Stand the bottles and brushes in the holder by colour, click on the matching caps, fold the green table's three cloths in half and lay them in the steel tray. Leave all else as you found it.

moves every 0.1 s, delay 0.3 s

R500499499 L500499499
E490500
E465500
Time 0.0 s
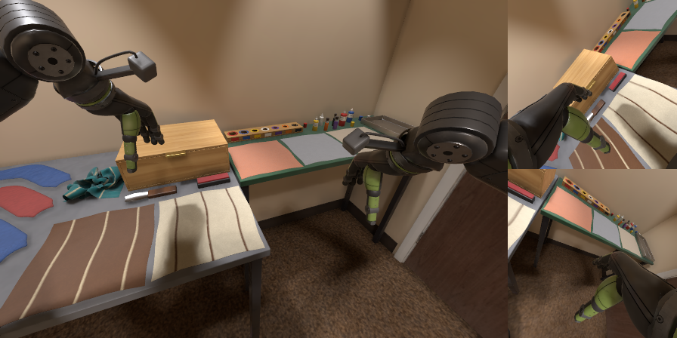C533 R555573334500600499503501600096t515488623i521606624m504606625r487607622l472604602e619553279 L444550346500600501497501400096t515512623i521394624m504394625r487393622l472396602e386539286 E501533

E432500
E402500
E385500
E385500
E403500
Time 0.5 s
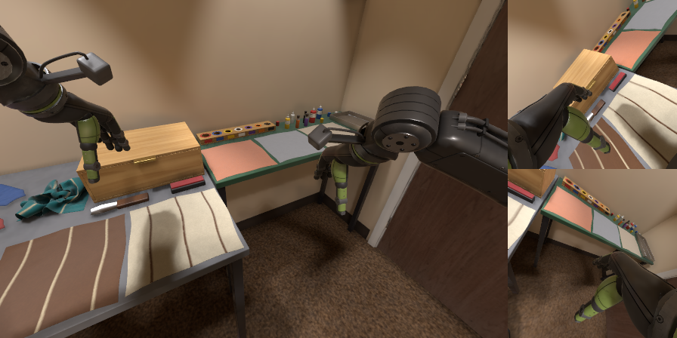C533 R535573342500600499485501599096t515488623i521606624m504606625r487607622l472604602e608553299 L424550334500600501515501401096t515512623i521394624m504394625r487393622l472396602e378539264 E491533

E437500
hold
hold
hold
hold
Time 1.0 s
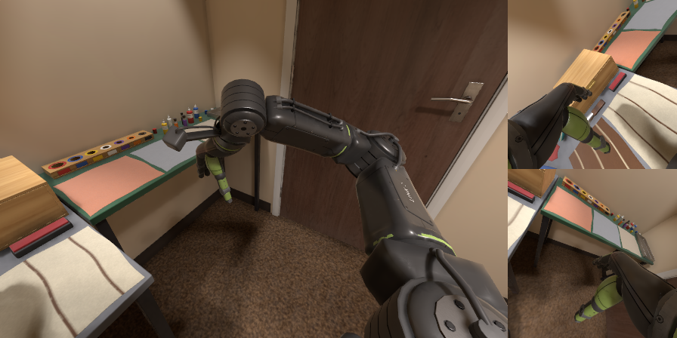C533 R475573345501600499438501578096t515488623i521606624m504606625r487607622l472604602e559553344 L382550283500600501562501422096t515512623i521394624m504394625r487393622l472396602e377539200 E461533

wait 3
R501495499e500497500 L501495499e500497500
R501489499e500490500 L501489499e500490500
R500481499e500482500 L501481499e500482500
R500475499e499478500 L501475499e500478501
R501473499e499477500 L501473499e500477501
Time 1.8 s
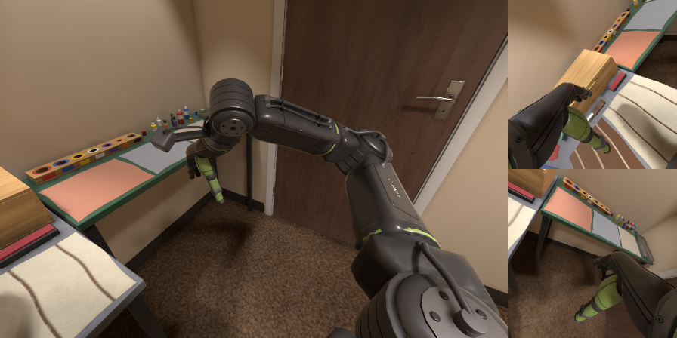C533 R472573344501600499436501577096t515488623i521606624m504606625r487607622l472604602e556553345 L381550280500600501564501423096t515512623i521394624m504394625r487393622l472396602e378540197 E460533

R501474499e500477500 L501474499e500477501
R501476499e500478500 L500476499e500477500
R501478500e500479500 L500478499e500479500
R500480500e500480500 L501479499e500480500
R500483499e501482500 L501483499e500482499
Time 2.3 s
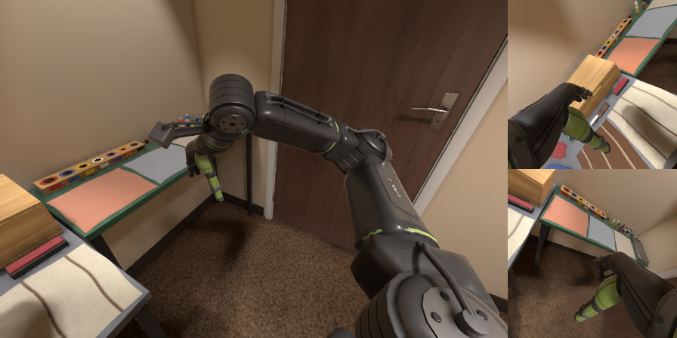C533 R472572344501600499436501577096t515488623i521606624m504606625r487607622l472604602e556554346 L381549280500600501564501423096t515512623i521394624m504394625r487393622l472396602e378540197 E460533

R501490499e502487500 L501491499e499488498
hold
hold
hold
hold
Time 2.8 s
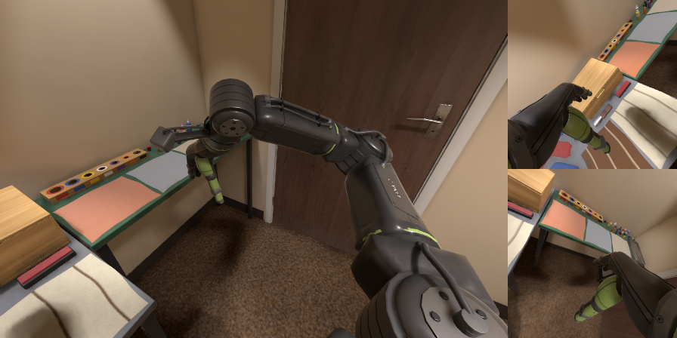C533 R472574344501600499436501577096t515488623i521606624m504606625r487607622l472604602e556554345 L381551280500600501564501423096t515512623i521394624m504394625r487393622l472396602e378540196 E460533

L501497498
L499498491500501500500
L497499483500503500500
L494499474500504500500
L493498467500505500500
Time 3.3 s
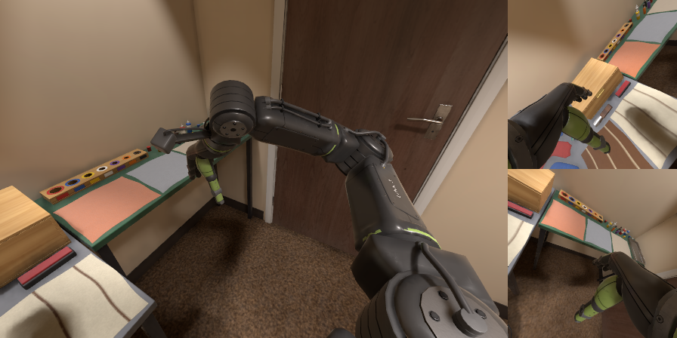C533 R472574344501600499436501577096t515488623i521606624m504606625r487607622l472604602e557553345 L381551280500600501564501423096t515512623i521394624m504394625r487393622l472396602e378540196 E460533

L493498465500505500500
L493499465500505500500
L493499466500505500500
L493498466500505500500
L492498465499505500500
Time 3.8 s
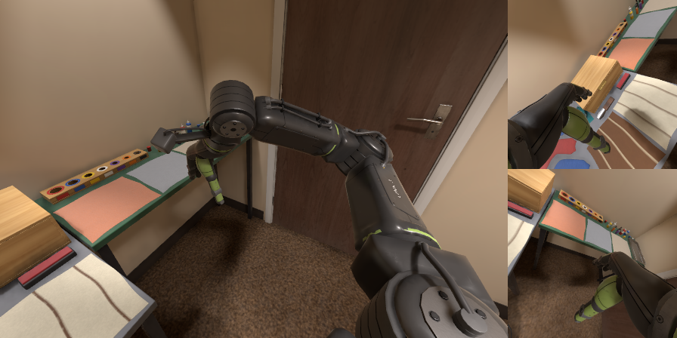C533 R472574344501600499436501577096t515488623i521606624m504606625r487607622l472604602e557553346 L377551264500600501557501418096t515512623i521394624m504394625r487393622l472396602e378544183 E460533

L493499465499505499500
L493499465500505499500
R501499499 L493498466500505500500
L493498466500506500500
L494498466500506500500
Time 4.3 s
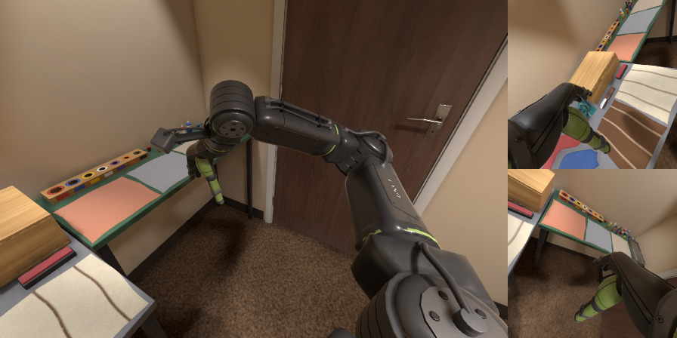C533 R472574345501600499436501577096t515488623i521606624m504606625r487607622l472604602e557553346 L373551245500600501549501413096t515512623i521394624m504394625r487393622l472396602e383549166 E460533

L493499466499505500500
L493499467499505500500
L494498470500504500500
L495498474500503500500
L496499481500503500500
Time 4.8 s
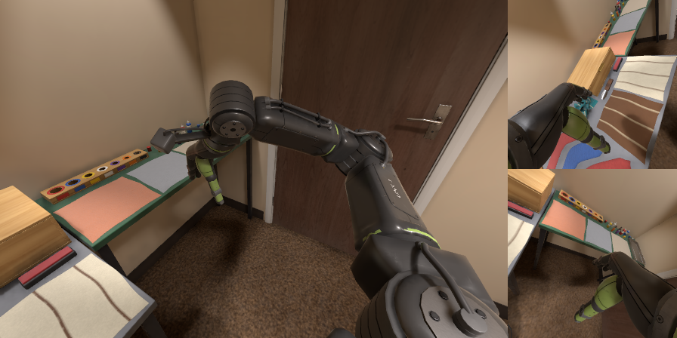C533 R472574344501600499436501577096t515488623i521606624m504606625r487607622l472604602e557553346 L368551226500600501539501408096t515512623i521394624m504394625r487393622l472396602e390554153 E460533

L498499487500502500500
L500499494499501500500
hold
hold
hold
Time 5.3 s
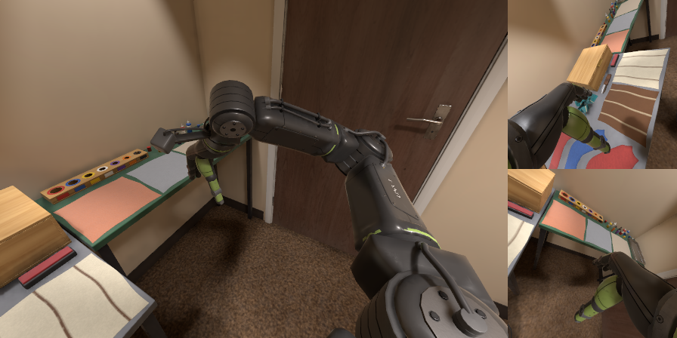C533 R472574344501600499436501577096t515488623i521606624m504606625r487607622l472604602e557553346 L366550215500600501534501406096t515512623i521394624m504394625r487393622l472396602e395557146 E460533

L501499500
hold
L501498500
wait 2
L502498500
hold
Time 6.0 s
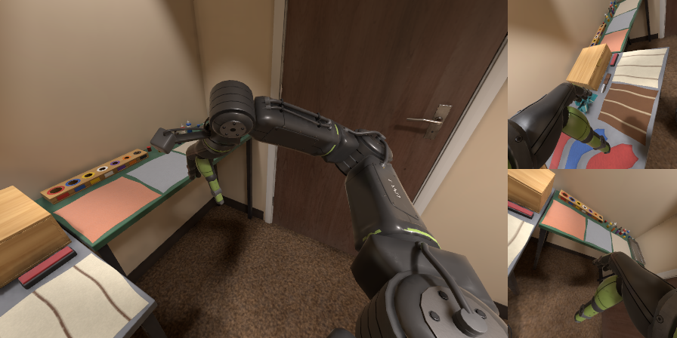C533 R472574344501600499436501577096t515488623i521606624m504606625r487607622l472604602e557553346 L366550215500600500534500406096t515512623i521394624m504394625r487393622l472396602e395556146 E460533

hold
B501498501
B503493503
B505485506
B508477510
L503498504 B511469514
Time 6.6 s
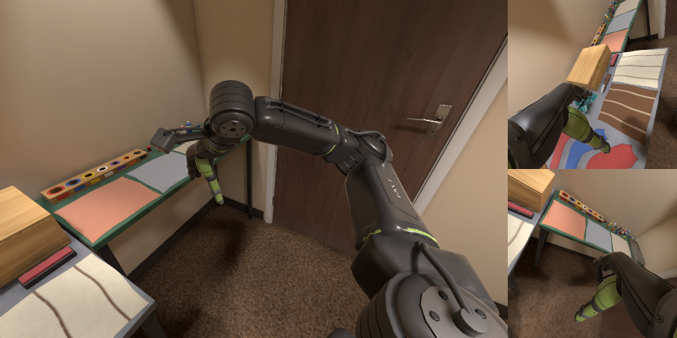C533 R472574345501600499436501577096t515488623i521606624m504606625r487607622l472604602e557553346 L366550215500600500534500406096t515512623i521394624m504394625r487393622l472396602e395556147 E460533

B514462517
B516456519
B518451521
B520446523
B522442525
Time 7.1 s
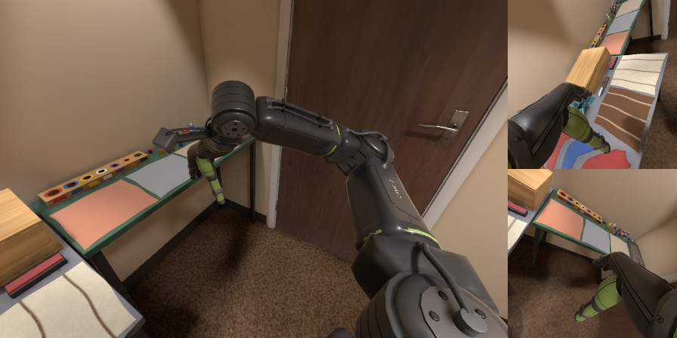C533 R473574345501600499436501577096t515488623i521606624m504606625r487607622l472604602e558553346 L366550216500600500534500406096t515512623i521394624m504394625r487393622l472396602e395556147 E460533

B523440526
B524437528
B524435528
B524436528
B524436528
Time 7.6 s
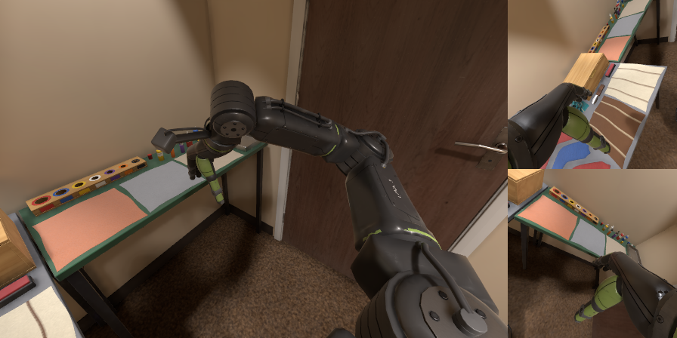C533 R472574345501600499436501577096t515488623i521606624m504606625r487607622l472604602e557553346 L366550215500600500534500406096t515512623i521394624m504394625r487393622l472396602e394556147 E460533

B523438527
B522441526
B521446524
B519449522
B517454519
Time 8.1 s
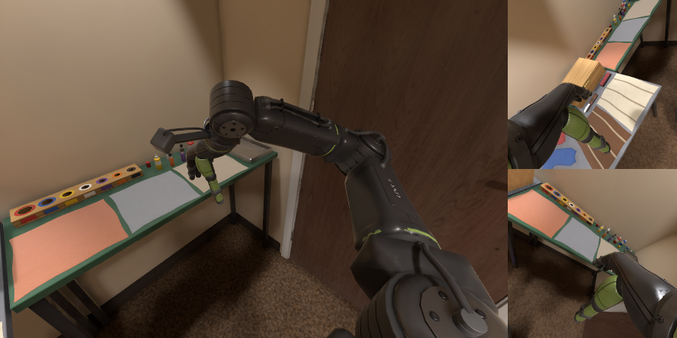C533 R472574344501600499436501577096t515488623i521606624m504606625r487607622l472604602e556553346 L366550215500600500534500406096t515512623i521394624m504394625r487393622l472396602e394556146 E460533

B514461517
B512468514
B509475511
B506483507
B503490504
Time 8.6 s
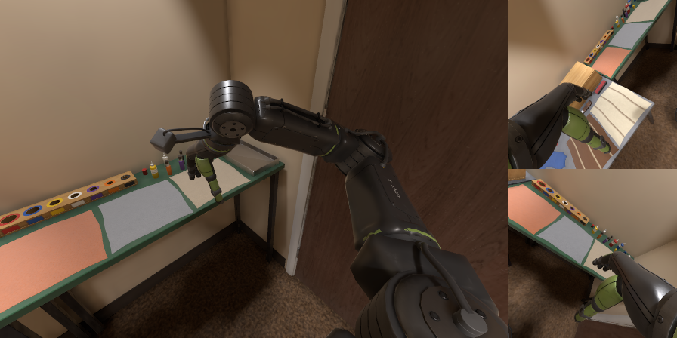C533 R472574344501600499436501577096t515488623i521606624m504606625r487607622l472604602e556553345 L366550215500600500534500406096t515512623i521394624m504394625r487393622l472396602e394556145 E460533

hold
hold
hold
hold
hold
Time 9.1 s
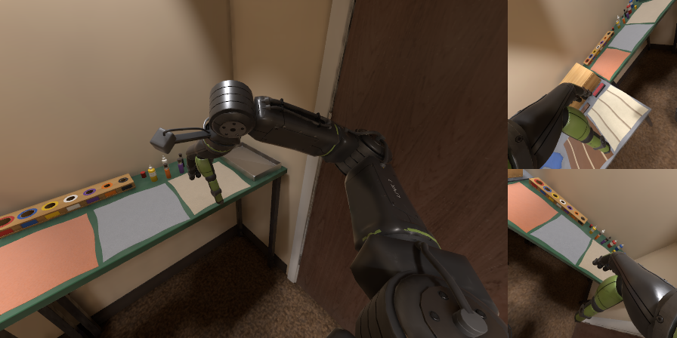C533 R472574344501600499436501577096t515488623i521606624m504606625r487607622l472604602e556553345 L366550215500600500534500406096t515512623i521394624m504394625r487393622l472396602e394556146 E460533

hold
hold
hold
E501500
E517501
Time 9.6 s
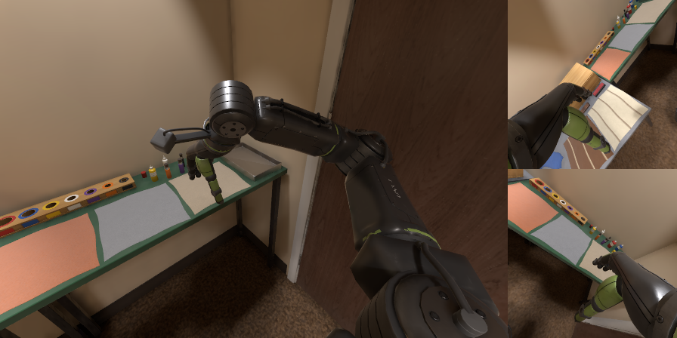C533 R472574344501600499436501577096t515488623i521606624m504606625r487607622l472604602e557553346 L366550215500600500534500406096t515512623i521394624m504394625r487393622l472396602e395556146 E460533

E545503
E577505
E598506
E600506
E581505
hold
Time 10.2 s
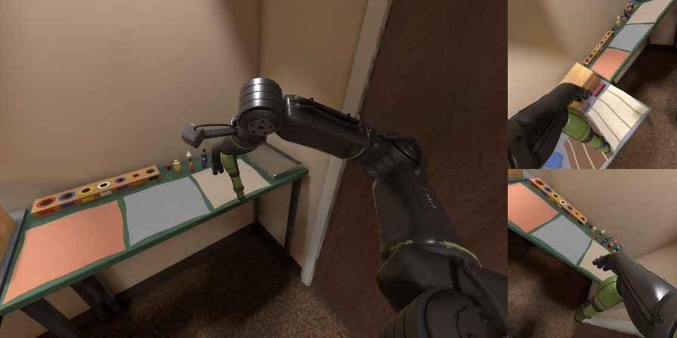C534 R490573347501600499449501586096t515488623i521606624m504606625r487607622l472604602e574553336 L365550236500600500519500402096t515512623i521394624m504394625r487393622l472396602e383556164 E469534

hold
hold
hold
hold
hold
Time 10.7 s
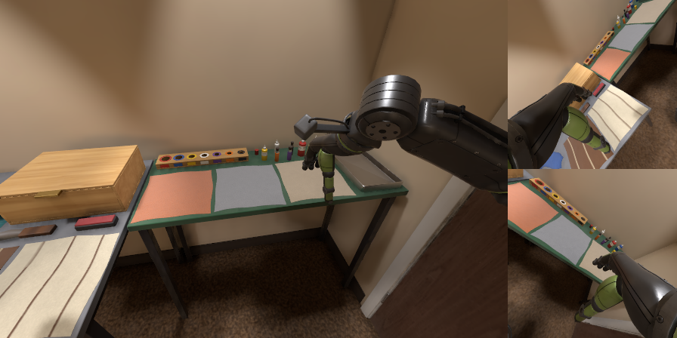C535 R536573342500600499485501599096t515488623i521606624m504606625r487607622l472604602e609553299 L378549287500600500480500402096t515512623i521394624m504394625r487393622l472396602e367556214 E491535

hold
B501500500
B506500500
B514499500
B523498501
B532498501
B540498500
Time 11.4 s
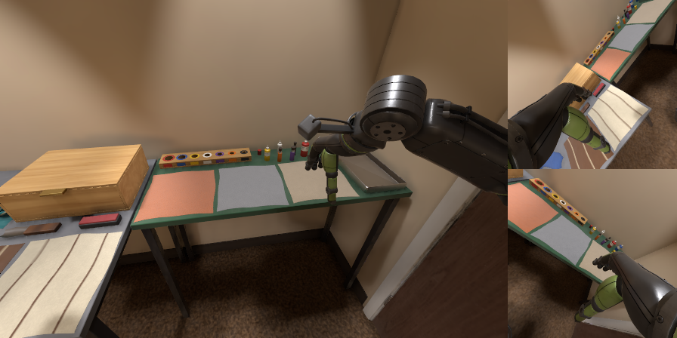C535 R537573342500600499486501599096t515488623i521606624m504606625r487607622l472604602e609553299 L378549288500600500479500402096t515512623i521394624m504394625r487393622l472396602e366556216 E492535

B547497500
B553496501
B557496502
B559496501
B562496501
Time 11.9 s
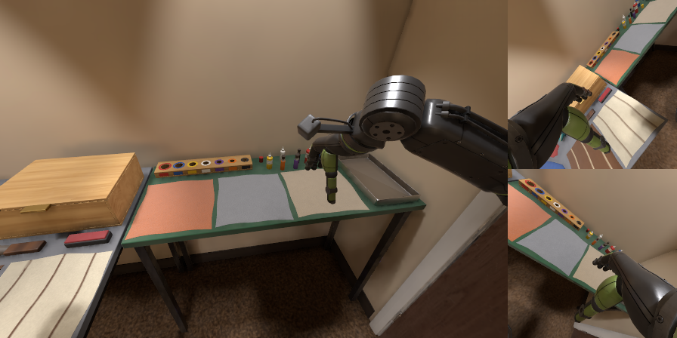C535 R537573342500600499486501599096t515488623i521606624m504606625r487607622l472604602e609553299 L378549288500600500479500402096t515512623i521394624m504394625r487393622l472396602e367556216 E492535

B563496501
B562496501
B560496501
B557497501
B553497501
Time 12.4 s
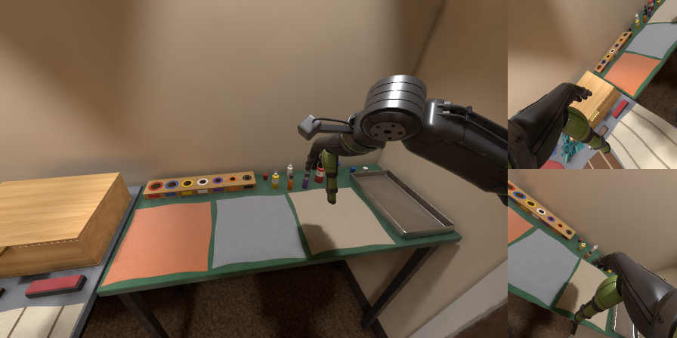C535 R537573342500600499486501599096t515488623i521606624m504606625r487607622l472604602e609553299 L378549288500600500479500402096t515512623i521394624m504394625r487393622l472396602e367556215 E492535

B547497501
B540497501
B533498501
B525498501
B516499500
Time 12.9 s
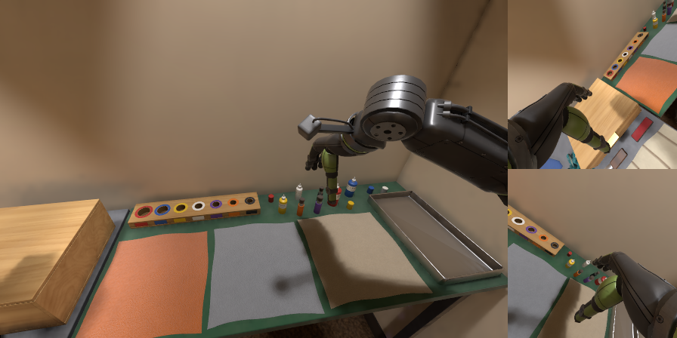C535 R537573342500600499486501599096t515488623i521606624m504606625r487607622l472604602e610552298 L378550288500600500479500402096t515512623i521394624m504394625r487393622l472396602e367556214 E492535

B508500500
hold
hold
hold
hold
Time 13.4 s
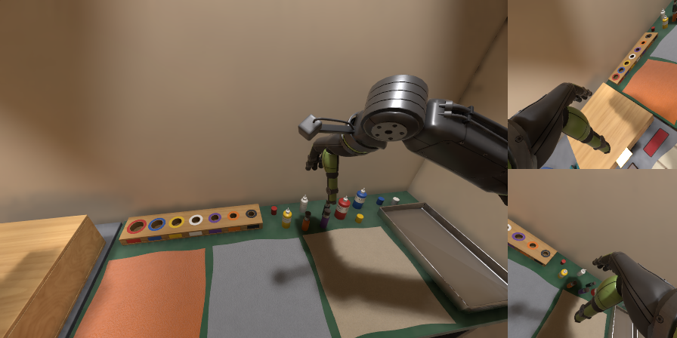C535 R537573341500600499486501599096t515488623i521606624m504606625r487607622l472604602e609552297 L378549287500600500479500402096t515512623i521394624m504394625r487393622l472396602e367556213 E492535

hold
hold
hold
hold
E501505
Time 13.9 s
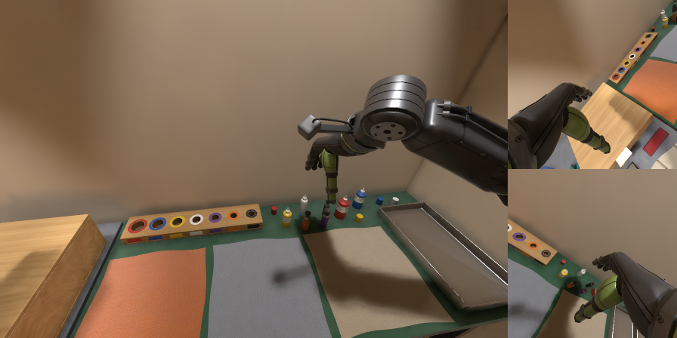C535 R537573342500600499486501599096t515488623i521606624m504606625r487607622l472604602e609553298 L378549288500600500479500402096t515512623i521394624m504394625r487393622l472396602e367556215 E492535

E501520
E500537
E500542
E500530
hold
hold
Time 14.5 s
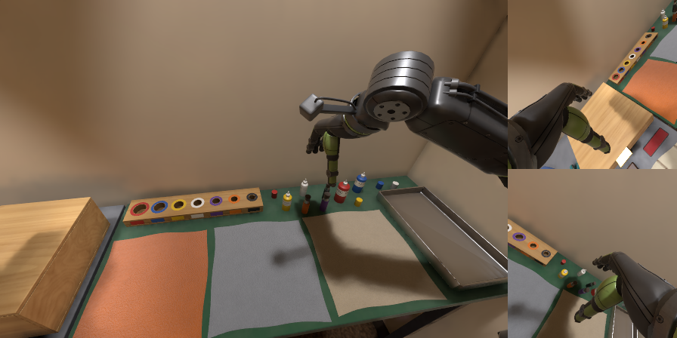C541 R537571343500600499486501599096t515488623i521606624m504606625r487607622l472604602e609551299 L378548289500600500479500402096t515512623i521394624m504394625r487393622l472396602e367554215 E492540

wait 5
Rr500498500
Ri501500500m501500500r500475500l501490505
Ri502500500m502500500r501445484l504460505
Rr502441459l507438483
Ri502500500r502462446l506448457
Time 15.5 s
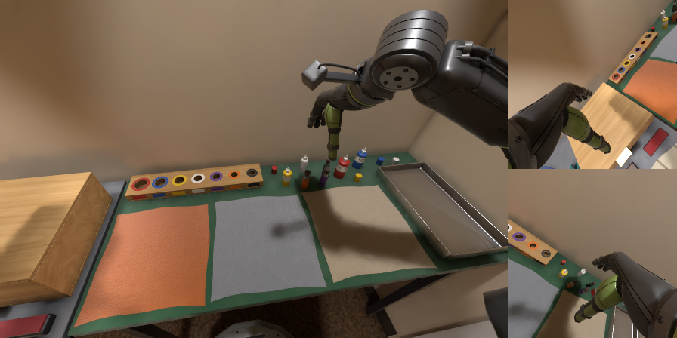C545 R537570343500600499486501599096t515488623i521606624m504606625r487606622l472604602e609549300 L378546290500600500479500402096t515512623i521394624m504394625r487393622l472396602e367552216 E492545

Rr501487462l503475456
Rr501498484l500498475
Rr501500496l500501491
R500501501t500506501i500491501m500493500l501501496
R498507504500499500500t500512501i500485501m500488500
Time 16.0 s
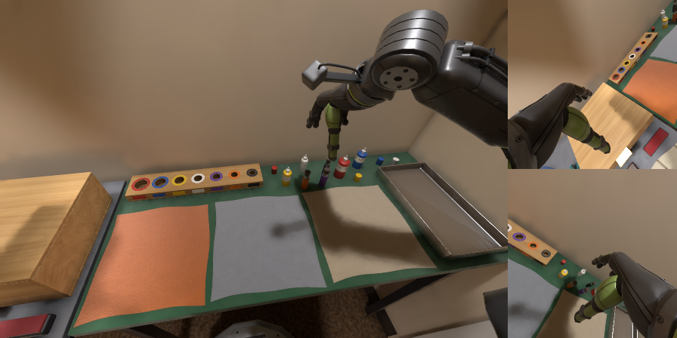C545 R537570343500600499486501599096t515488623i524605624m506606625r489540570l479538570e609549300 L378546290500600500479500402096t515512623i521394624m504394625r487393622l472396602e367552216 E492545

R495514507500498500500t500513501i500486500m500488500
R492520510500497500500t500513500i500489500m500488500l500500499
R490525513501496500500t500512500i500488500m500488500
R489527515501496501500t500513500i500494500m500488500
R489527514500496501500t500506500i500495500m501490500
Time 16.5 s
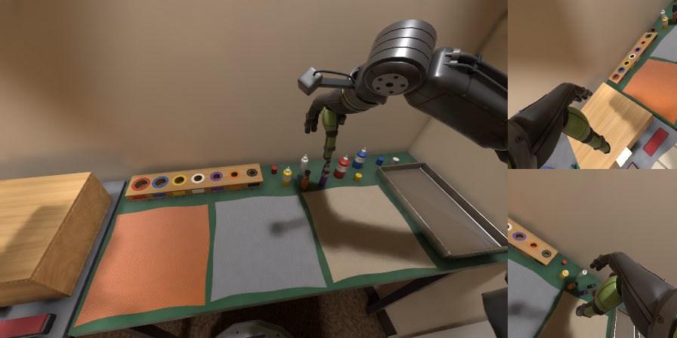C545 R535573345500600499484501599080t515499624i524591625m506596625r490540566l479539560e609551301 L378546290500600500479500402096t515512623i521394624m504394625r487393622l472396602e367552216 E492545

R489527514500497500500t500504500i500497500m501495500
R490526513501497500500t500499500i500499500m501500500
R490524512501496501500t500511499i499494500m500495499r500500498l500500499
R492520510501497500500t500501500i500499500m500499500r499500500l500499500
R495515508501498500500t501512499i500493500m499493499r500500498l500500499
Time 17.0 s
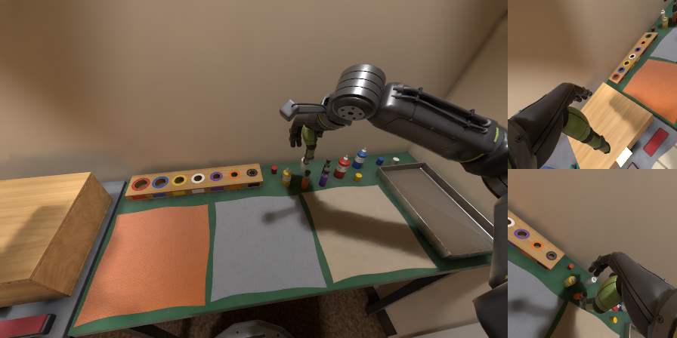C545 R529588353500600499478501597052t515513624i524581625m507580625r490540566l479539560e605558304 L378546290500600500479500402096t515512623i521394624m504394625r487393622l472396602e367552216 E492545

R497509505t500497500i500501500m500501500r500500501l500500501
R499504502
hold
hold
hold
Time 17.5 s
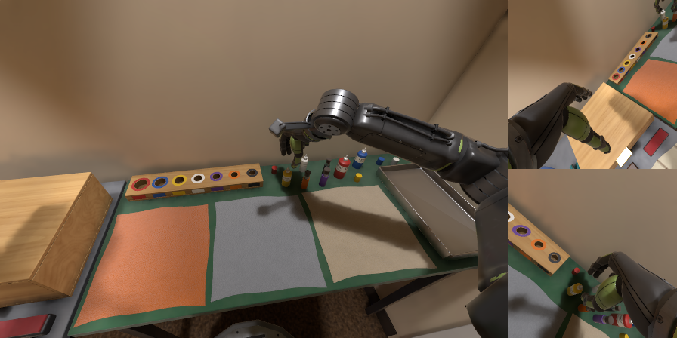C545 R525598358500600500473500596039t516521624i524575625m506575625r490540565l479539559e602563306 L378546290500600500479500402096t515512623i521394624m504394625r487393622l472396602e367552216 E492545

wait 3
R502498499
hold
hold
R501500500
R501504500e502498499
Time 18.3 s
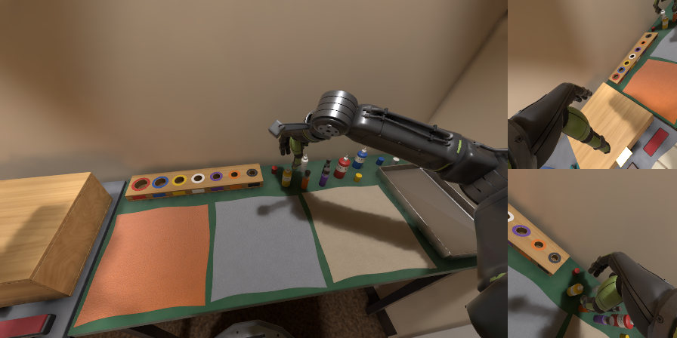C545 R525598358500600500473500596047t515515624i523578625m507578625r490540566l478539560e602563306 L378546290500600500479500402096t515512623i521394624m504394625r487393622l472396602e367552216 E492545

R501509499
R501513500
R501517500500499500500
R501519500
R501518500
R501517500
